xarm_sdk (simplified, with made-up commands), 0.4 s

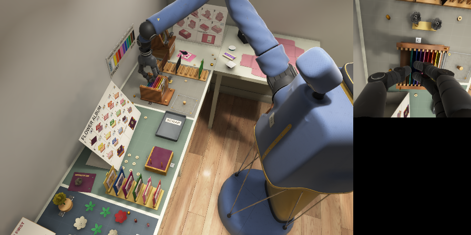R 748 -502 136, -4 1 -100, -95 32 4, 3, tips 0 -14 175, 15 12 178, -15 11 178. Base. Camera 625 655 1204, -2 -62 -78, -100 3 1
arm.set_servo_cartesian([748.4, -502.1, 135.5, 177.6, -0.3, -108.4])
arm.set_gripper_position(16)
arm.move_thumb(0.0, -13.6, 175.2)
arm.move_index(15.2, 12.3, 177.7)
arm.move_middle(-15.2, 11.3, 177.8)
base.move(0.0, 0.0, 0.0)

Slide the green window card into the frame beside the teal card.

arm.set_servo_cartesian([688.1, -530.8, 154.8, 177.1, -0.4, -108.4])
arm.set_gripper_position(40)
arm.move_thumb(0.0, -14.6, 176.2)
arm.move_index(15.2, 14.3, 177.7)
arm.move_middle(-15.2, 14.4, 177.8)
